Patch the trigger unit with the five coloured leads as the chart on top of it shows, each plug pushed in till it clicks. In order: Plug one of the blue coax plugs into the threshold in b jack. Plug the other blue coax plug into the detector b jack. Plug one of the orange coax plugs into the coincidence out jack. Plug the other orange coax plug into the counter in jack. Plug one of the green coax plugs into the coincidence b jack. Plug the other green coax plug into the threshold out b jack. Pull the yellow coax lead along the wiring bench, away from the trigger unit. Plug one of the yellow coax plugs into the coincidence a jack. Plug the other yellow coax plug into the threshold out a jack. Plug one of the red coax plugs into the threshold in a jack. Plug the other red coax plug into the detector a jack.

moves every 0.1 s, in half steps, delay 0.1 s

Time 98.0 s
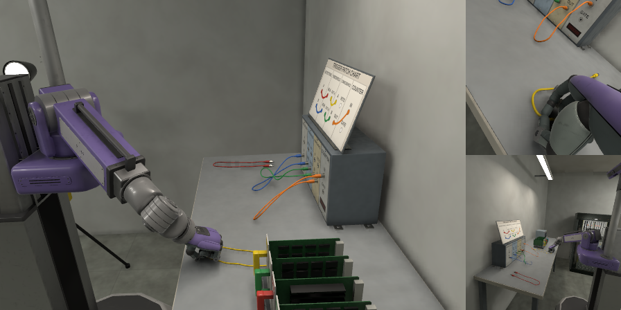C522 R478652437494599513591501541000t518541602i520556602m507533576r492529569l483531561e441594432

Rt499487504m499503508
Rt499490503i498506502m500501503r500501503l501501503
Rt499491502i498505502m500501502r500501501l501501502
R500500500l500501502
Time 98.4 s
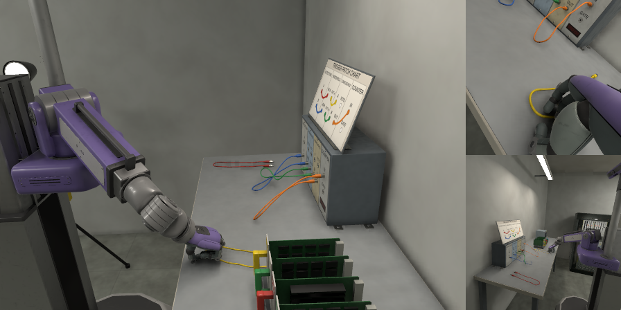C522 R478651437494599513591500541005t517530604i518565604m506536586r491531577l482532569e441594432

R497492499t500495500
R498484494t501501500i500498500
R498472479t501508497i501492496m500499497r500499496l501499498
R499466468t501513496i502487494m500498496l502499496
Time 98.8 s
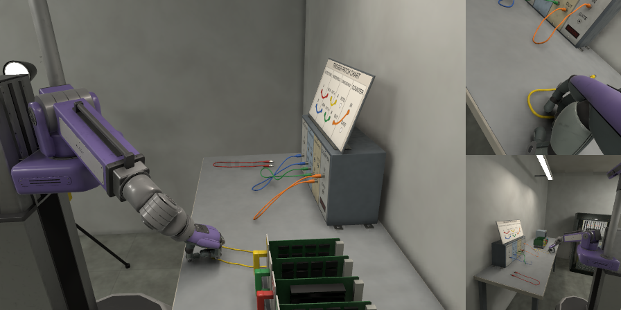C522 R478649436494599512591501541009t517526604i518566605m506536586r491532578l481532570e440592432

R500470474t500501501i500502501m500501501r500500501l501500501
R500478489t500497502r500500502
hold
R500496500
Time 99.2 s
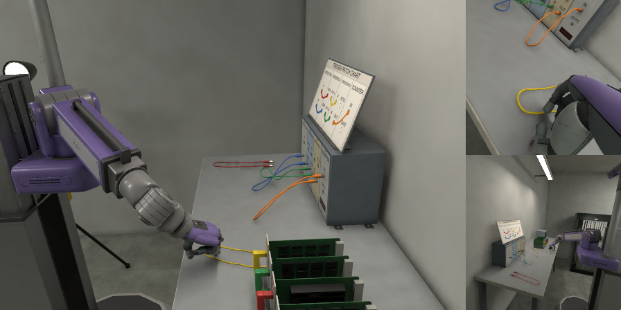C522 R478644432494599513591500541005t518530604i518564605m506536586r491531578l482532570e440588428

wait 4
R500500500
hold
hold
R520490502497510499500
R543482503497522497500
R564474507494536496500
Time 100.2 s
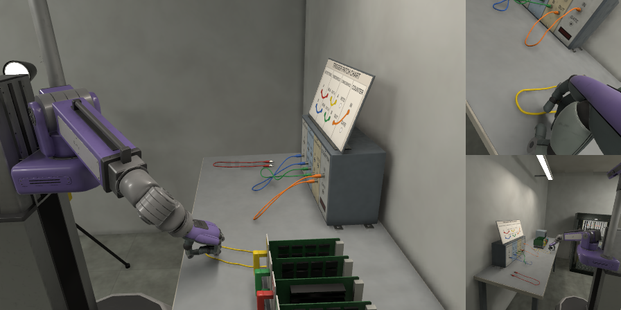C522 R479643431494599512592501539007t518529604i518566605m506537587r491531578l482532570e441587429

R577472506494544496500
R586476508493552494500
R588486507492556492500
R579492507492558491500
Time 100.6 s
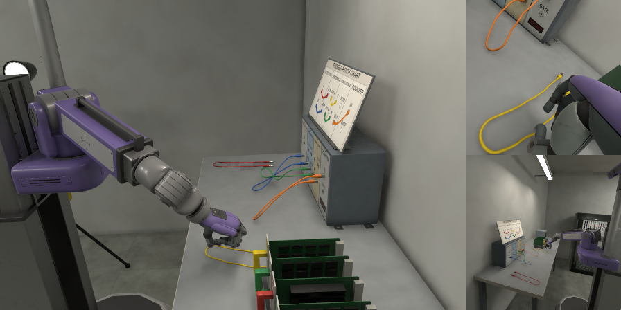C522 R494638433499600509599500510007t518529604i518566605m506537587r491531578l482532570e449583437

R568496505493560490500
R557496506495560489500
R548496505496558486500
R540496507498558486500
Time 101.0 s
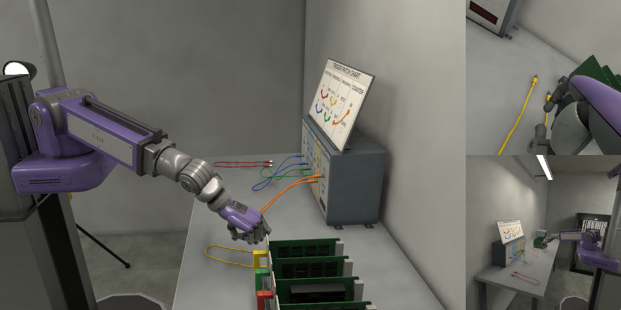C522 R509637434507600504595494469007t518529604i518566605m506537587r491531578l482532570e457583449

R536496508501558487500
R534496507502558488500
R532496508502560490500
R531494506505560491500
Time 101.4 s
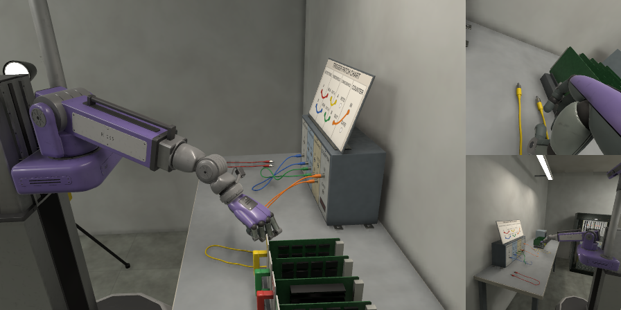C522 R518637435517599499574487434007t518529604i518566605m506537587r491531578l482532570e464585461

R533494505508560492500
R535494505509558496500
R535496505510558498500
R535498505513558499500
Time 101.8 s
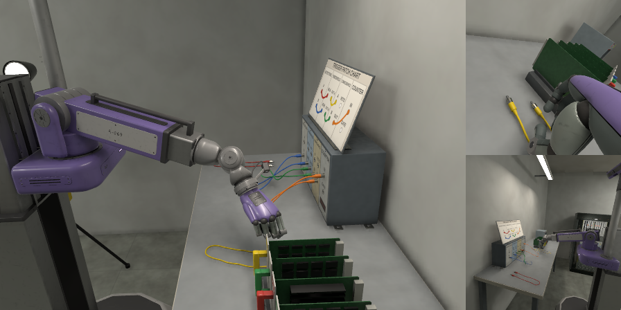C522 R525636436520598496540488409007t518529604i518566605m506537587r491531578l482532570e477585469

R535502505513556501500
R532510503512550503500
R527518501510544502500
R518528501507528501500
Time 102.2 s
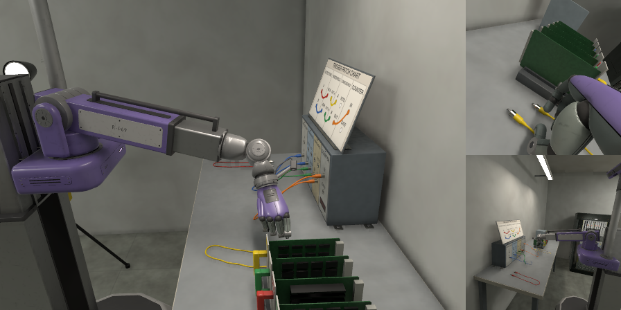C522 R532637437518598497501497400007t518529604i518566605m506537587r491531578l482532570e494584472

R507532501503512501500
R500522500501504502500
hold
hold
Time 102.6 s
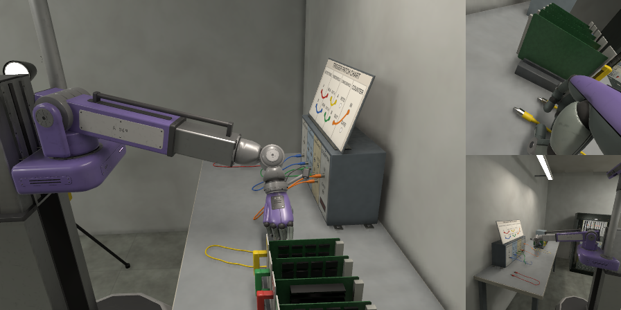C522 R534642438517599497488499401007t518529604i518566605m506537587r491531578l482532570e501588472

hold
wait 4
R509510490
R521522482502502499500
R521532482
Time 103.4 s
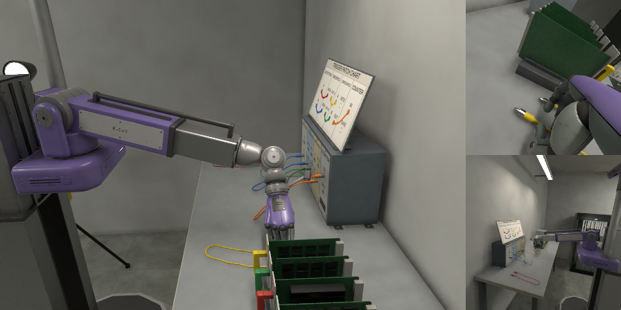C522 R535644437517599497487500401007t518529604i518566605m506537587r491531578l482532570e502589472

R511532491
R503526497
R500518500
hold
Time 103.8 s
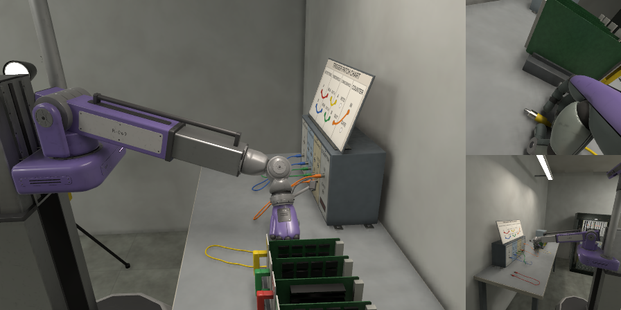C522 R538650435517599498487500401007t518529604i518566605m506537587r491531578l482532570e506594469

hold
hold
Rt500504500i500496499
Rt500505500i500495499
Ri501495499
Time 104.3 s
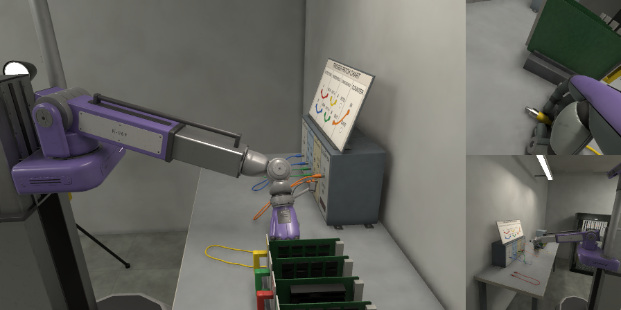C522 R538651435517599498487500401004t518531604i518564605m506537587r491531578l482532570e506596469

Rt500503500i501495499
Ri501495499
Rt500502500i500496499
R497500499t500503500
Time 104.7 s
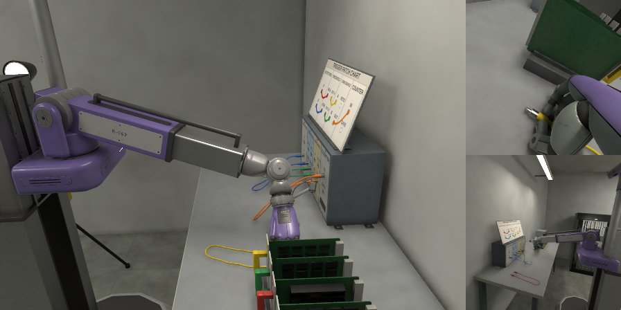C522 R538651435517599498487500401000t518535604i519558604m506537587r491531578l482532570e506595469

R497502499t501508495i502492495m500499498r500500498l500500499
R499504498t502516489i504484489m500498496r500499496l501500497
R499506498t503522483i505480482m500498496r500499496l502499496
R500506500i504482484m500498496r500499496l502499496
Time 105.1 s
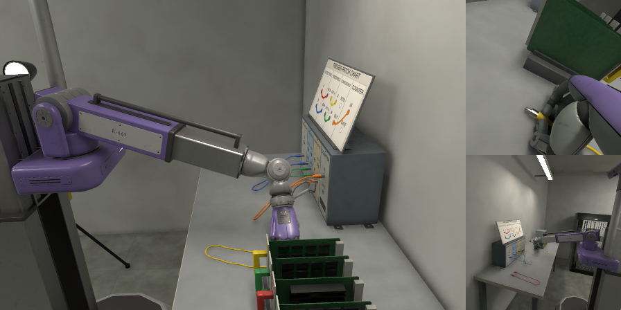C522 R538651435517599498487500401000t518536604i520555602m506535584r491531576l482532568e506596469

Rt503525482i505480484m500498496r500499496l502499496
Rm500499496r500499496l501499496
Ri505480483m500499496r500499496l501499496
Rt502524481m500499496r500499496l501500497
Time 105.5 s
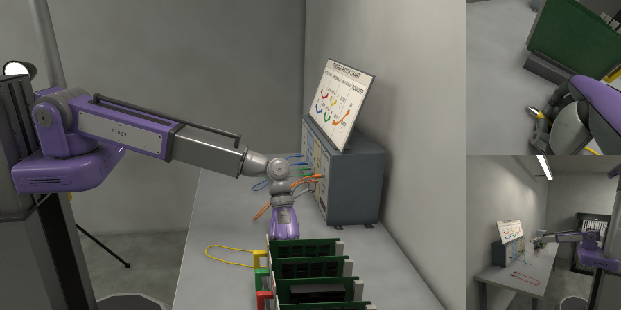C522 R538651435517598498487500401000t519538604i519555602m506533579r492530572l484530562e506596469

Rm500499496r500499496l501500497
Rm500499496r500499496
Rm501499496r500499496l500501498
hold
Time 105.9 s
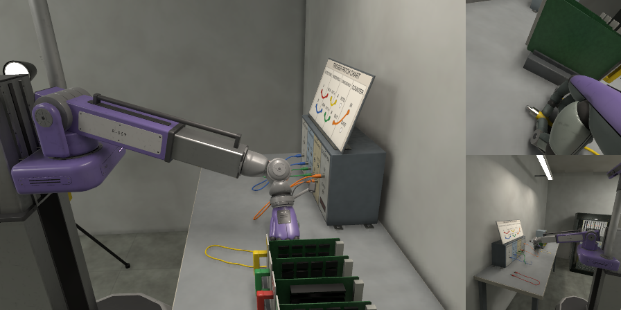C522 R538651435517598498487500401000t519538604i519555602m507532574r492528568l484530558e506596469

Rm500500497r500500497l500501499
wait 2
R499494498m500500498r500501498
R500486500
R498468501
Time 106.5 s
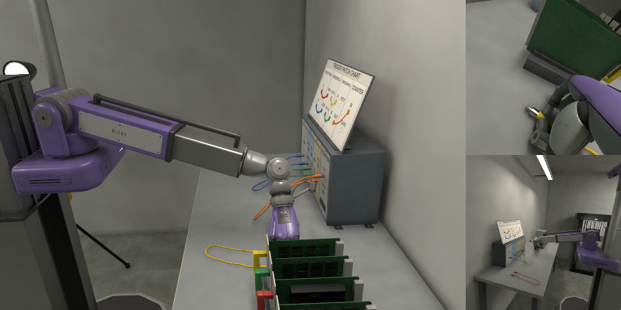C522 R538651435517599498487500401000t519538604i519556603m507532570r492528565l483531557e506596469

R496450506501498497500
R493430523499498494500
R490414542500496489500
R487406560501494487500
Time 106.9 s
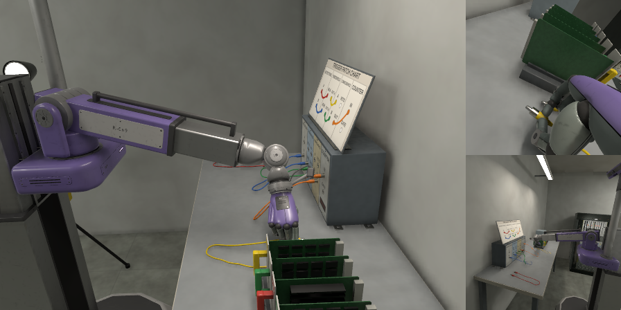C522 R537639438520598498488501401000t519538604i519556603m507532569r492529565l483531556e504588471

R485404572502492484500
R489410585502492484500
R491422595502490484500
R497436604502490484500
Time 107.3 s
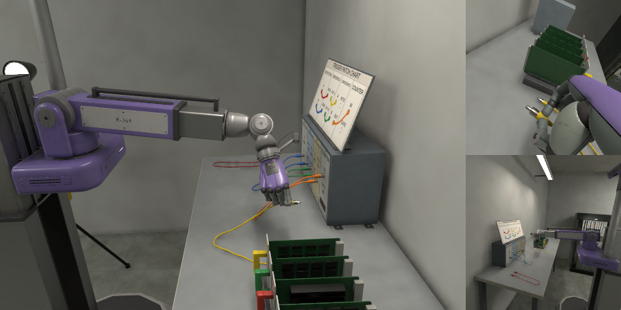C522 R535620454530595500493502400000t519538604i519556603m507532569r492529565l483531556e494572483

R501450613500490485500
R508466619500490485500
R516480622500490485500
R522492621499490487500
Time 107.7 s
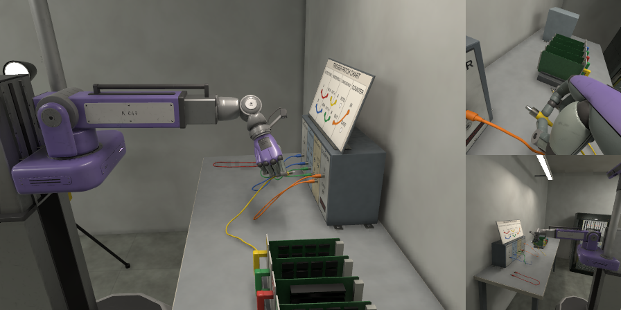C522 R536611478541591502501502400000t519538604i519556603m507532569r492529565l483531556e488565501

R529502621499490487500
R535514616500490489500
R543524608500490491500
R549536583499492494500
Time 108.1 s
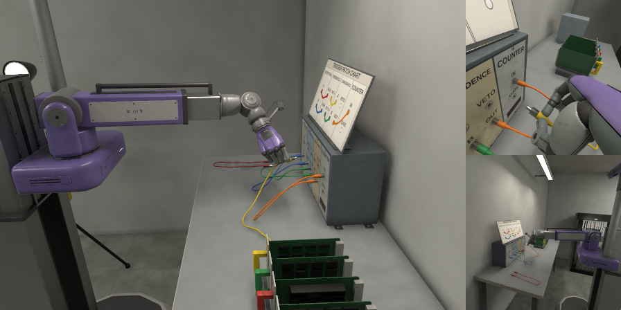C522 R543612503548588504507501400000t519538604i519556603m507532569r492529565l483531556e488567521

R554544553500496496500
R548540525501498497500t502523479i505479482r500500498
R538530507
R519514498
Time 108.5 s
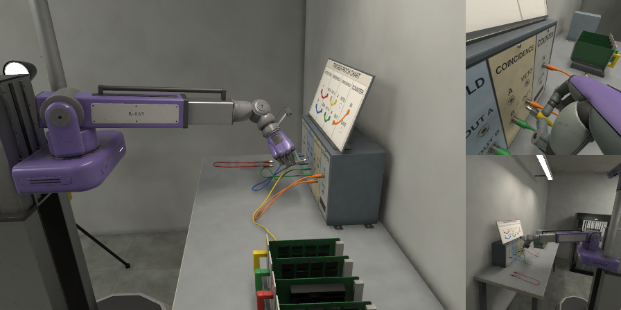C522 R553620514550587505510500401000t519538604i519556603m507532569r492529565l483531556e497575531

R505504496
hold
hold
hold
hold
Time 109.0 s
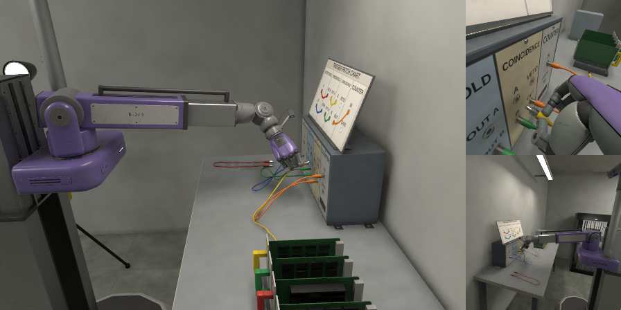C522 R555622513550586505510500401000t519538604i519556603m507532569r492529565l483531556e500577531

R508492499500502500500
R515488500500504500500
R517490499
R513496499
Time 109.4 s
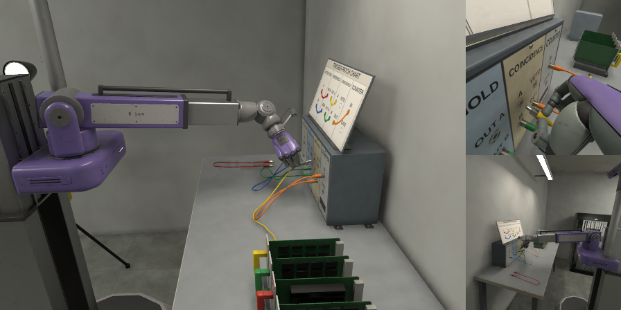C522 R557621513550587504509500400000t519538604i519556603m507532569r492529565l483531556e502576532

R512498497
R512498497
hold
hold
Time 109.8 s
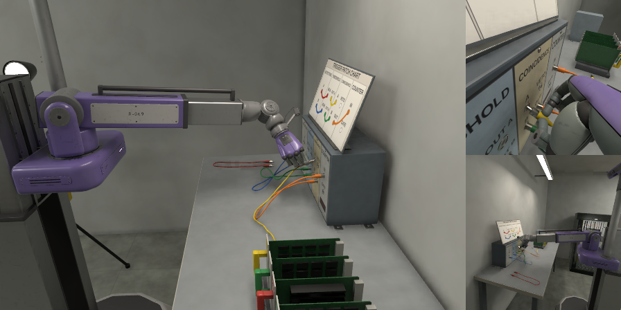C522 R560621513550587504508500400000t518538604i519556603m507532569r492529565l483531556e505576532

R502498499
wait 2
R502494499
R504488498
R504486500
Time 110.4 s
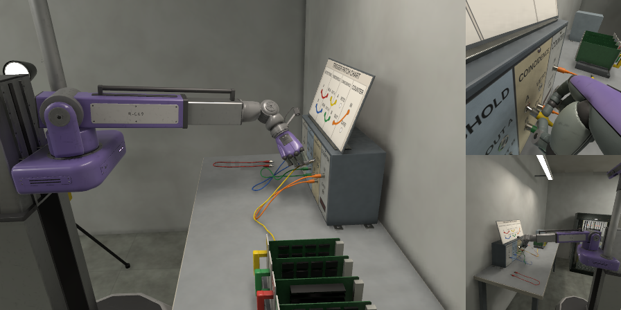C522 R560620513550586504508500400000t518538604i519556603m507532569r492529565l483531556e505576532

R506486499
R511488500
R513488501
R518492501
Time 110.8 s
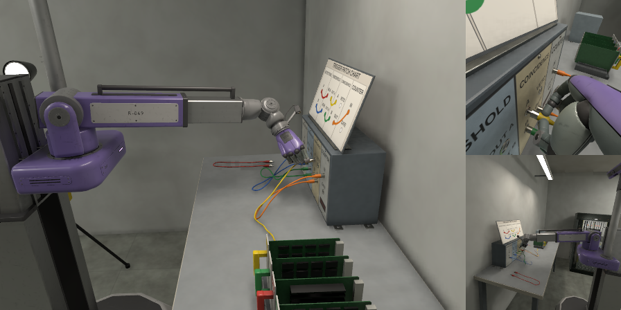C522 R560618513550587504508500400000t516538604i519556604m507532569r492529565l483531556e506574532

R518496501
R520498500
R520498500t507523481i506478479
R520498500
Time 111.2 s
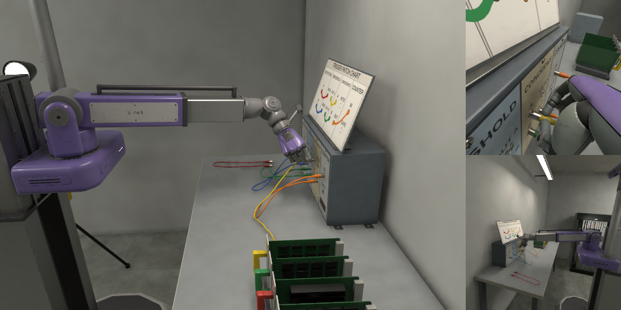C522 R561618513550587504508500400000t514539604i519557604m507532569r492529565l483531556e507574532

R520500500
hold
hold
hold
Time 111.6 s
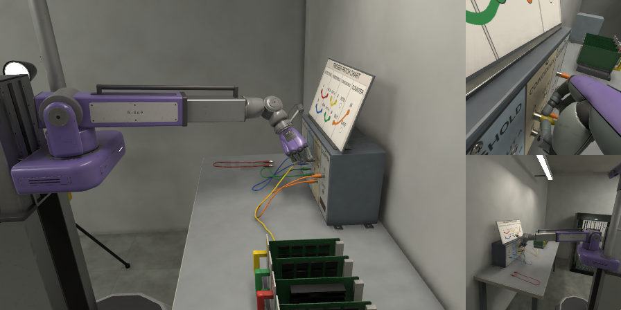C522 R563617513550587504508500400000t513539604i519557604m507532569r492529565l483531556e508573532

hold
hold
hold
hold
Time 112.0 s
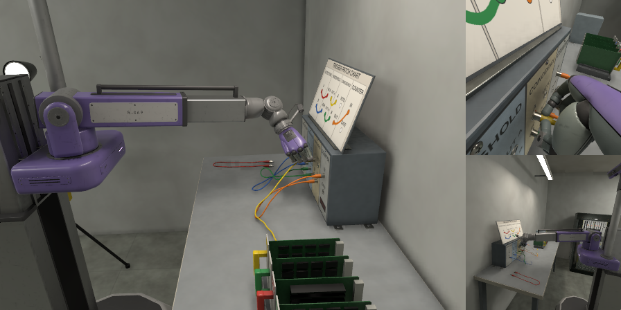C522 R563617513550586504508500400000t513539604i519557604m507532569r492529565l483531556e508573532

hold
hold
hold
hold
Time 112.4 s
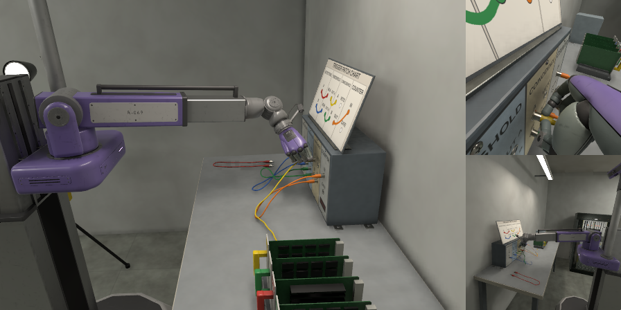C522 R563617513550586504508500400000t513539604i519557604m507532569r492529565l483531556e508573532

hold
hold
hold
hold
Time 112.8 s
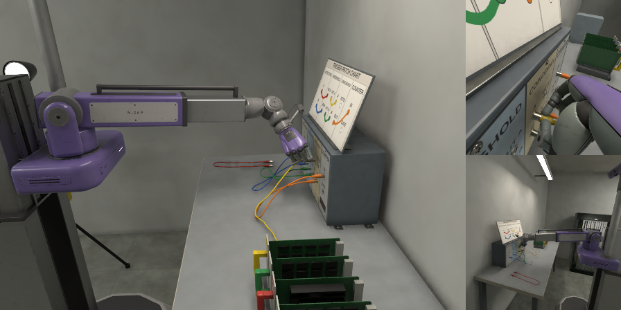C522 R563617513550586504508500400000t513539604i519557604m507532569r492529565l483531556e508573532

hold
hold
hold
hold
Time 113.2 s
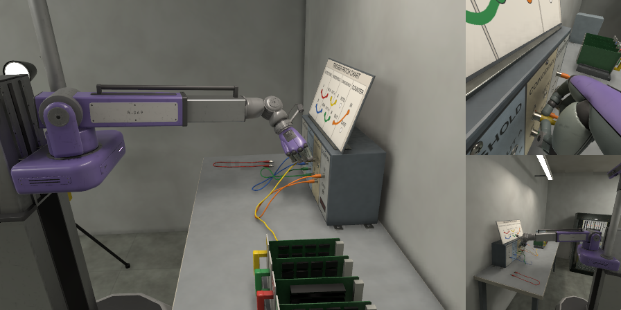C522 R563617513550586504508500400000t513539604i519557604m507532569r492529565l483531556e508573532

hold
hold
hold
hold
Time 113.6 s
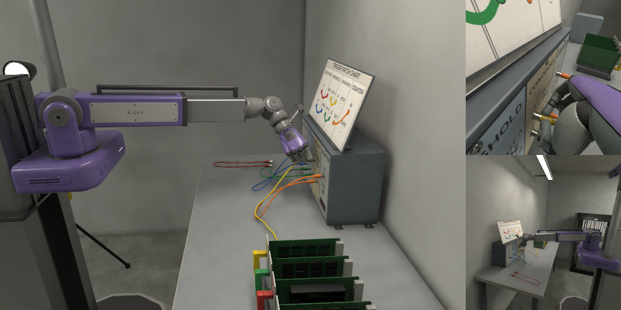C522 R563617513550586504508500400000t513539604i519557604m507532569r492529565l483531556e508573532

hold
hold
hold
hold
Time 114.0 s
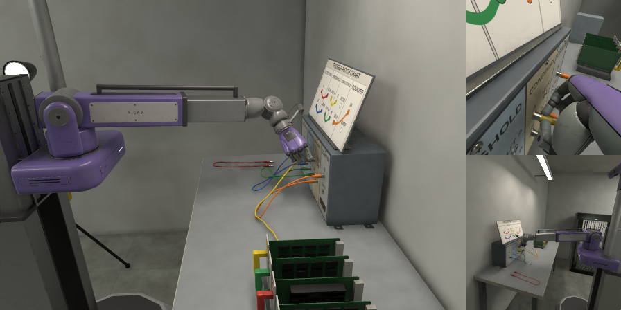C522 R563617513550586504508500400000t513539604i519557604m507532569r492529565l483531556e508573532

hold
hold
hold
hold
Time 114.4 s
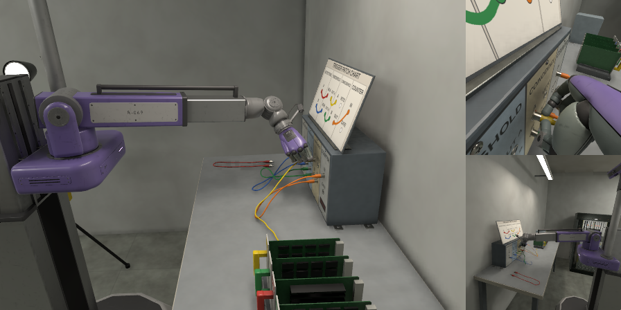C522 R563617513550586504508500400000t513539604i519557604m507532569r492529565l483531556e508573532

hold
hold
hold
hold
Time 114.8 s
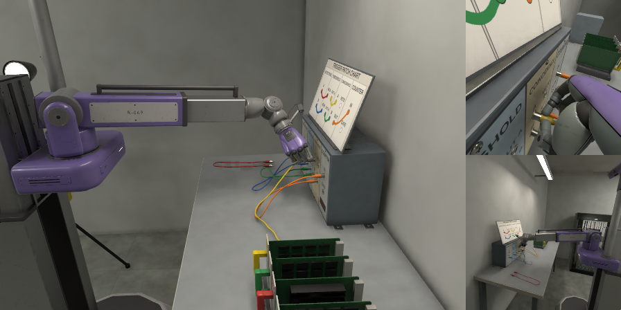C522 R563617513550586504508500400000t513539604i519557604m507532569r492529565l483531556e508573532

hold
hold
hold
hold
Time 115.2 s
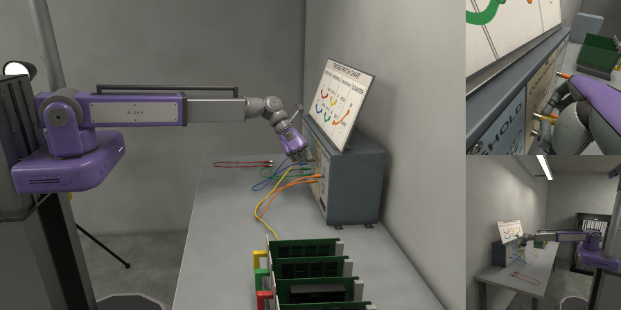C522 R563617513550586504508500400000t513539604i519557604m507532569r492529565l483531556e508573532

hold
hold
hold
hold
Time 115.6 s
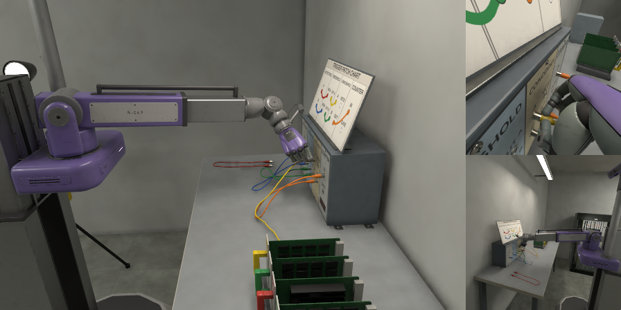C522 R563617513550586504508500400000t513539604i519557604m507532569r492529565l483531556e508573532

hold
hold
hold
hold
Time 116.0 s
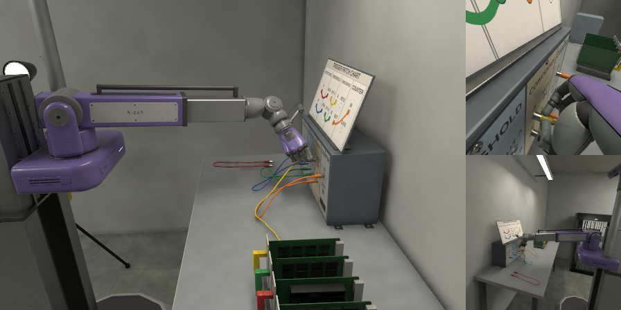C522 R563617513550586504508500400000t513539604i519557604m507532569r492529565l483531556e508573532

hold
hold
hold
hold
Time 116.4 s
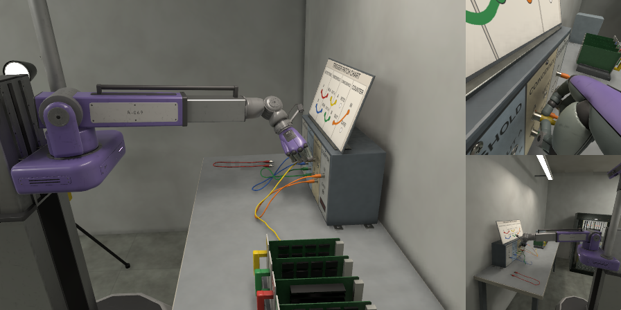C522 R563617513550586504508500400000t513539604i519557604m507532569r492529565l483531556e508573532

hold
hold
hold
hold
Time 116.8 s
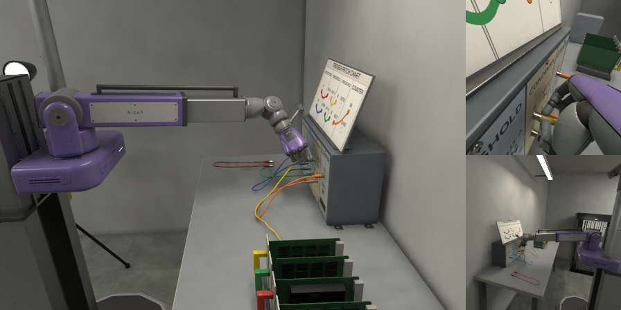C522 R563617513550586504508500400000t513539604i519557604m507532569r492529565l483531556e508573532

hold
hold
R506498499t507520485i505480483
R501498497t503509494i502490494r500500499
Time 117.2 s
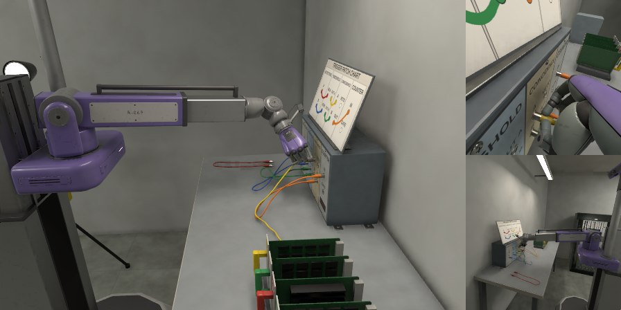C522 R563617513550586504508500400000t513539604i519557604m507532569r492529565l483531556e508573532

R499498498500500500500t500499500i500501500r500500501
R499496498r499500500
R495486498r500500499
R482474495t500499499i500501500r500500499
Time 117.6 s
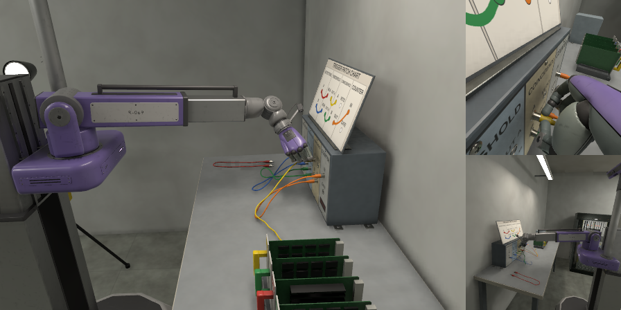C522 R562617513550586504508500400000t513537604i519558604m507532569r492529565l483531557e508573532

R466458487503504501500t500497501i500502501
R452450471505510502500t501494500i499506501m500500503r500500503l500500502
R450458435509524507500t502492501i498508501m500501510r500500505l499500508
R451472402516536511500t503495500i499506500m499503513r499502508l499500506
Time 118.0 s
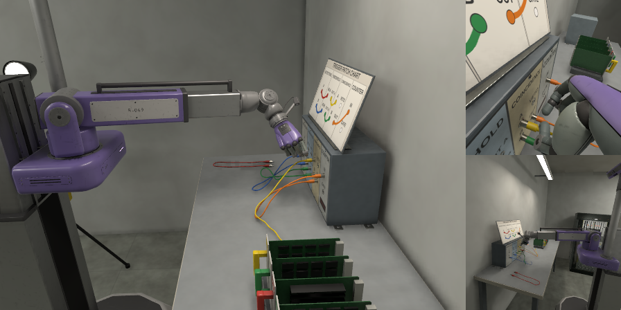C522 R557610511550587504505502400000t513534605i519560605m507532570r492528566l483531557e503566530

R459488380519544514500t503498500m499503511r499502507l499501509
R465500374520548515500t502500499
R469514374518552516500m500501503r500501503l500501502
R472526375516552517500m500501503r500501503l500501502
